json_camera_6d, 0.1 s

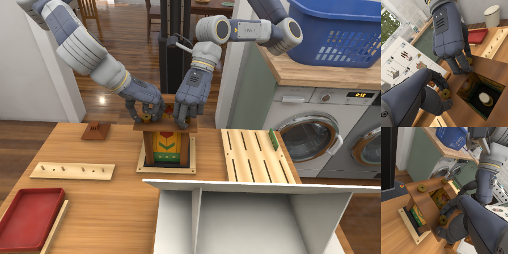R -123 -27 605, -7 75 66, 90 -25 37, 28, tips 15 25 124, 24 68 125, 6 68 125, -10 43 56, -22 42 51. L -13 -24 610, -5 75 67, 40 -60 70, 28, tips 15 -25 124, 24 -68 125, 6 -69 125, -10 -43 56, -22 -42 51. Base. Camera 577, 6 -74 -67
{"right": {"position": [-0.123, -0.027, 0.605], "rotation": [-0.436, -0.620, 0.653, 0.898, -0.247, 0.366], "gripper": 0.028, "thumb": [0.015, 0.025, 0.124], "index": [0.024, 0.068, 0.125], "middle": [0.006, 0.068, 0.125], "ring": [-0.010, 0.043, 0.056], "little": [-0.022, 0.042, 0.051]}, "left": {"position": [-0.013, -0.024, 0.610], "rotation": [-0.914, -0.301, 0.272, 0.402, -0.595, 0.696], "gripper": 0.028, "thumb": [0.015, -0.025, 0.124], "index": [0.024, -0.068, 0.125], "middle": [0.006, -0.069, 0.125], "ring": [-0.010, -0.043, 0.056], "little": [-0.022, -0.042, 0.051]}, "base": [0.000, 0.000, 0.000]}

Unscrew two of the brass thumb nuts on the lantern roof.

{"right": {"position": [-0.123, -0.028, 0.605], "rotation": [-0.050, -0.666, 0.745, 0.997, 0.010, 0.075], "gripper": 0.029, "thumb": [0.015, 0.025, 0.124], "index": [0.024, 0.068, 0.125], "middle": [0.006, 0.069, 0.125], "ring": [-0.010, 0.042, 0.058], "little": [-0.022, 0.040, 0.053]}, "left": {"position": [-0.012, -0.024, 0.610], "rotation": [-0.676, -0.521, 0.522, 0.735, -0.421, 0.531], "gripper": 0.030, "thumb": [0.015, -0.024, 0.124], "index": [0.024, -0.069, 0.125], "middle": [0.006, -0.069, 0.125], "ring": [-0.010, -0.042, 0.060], "little": [-0.021, -0.041, 0.055]}, "base": [0.000, 0.000, 0.000]}
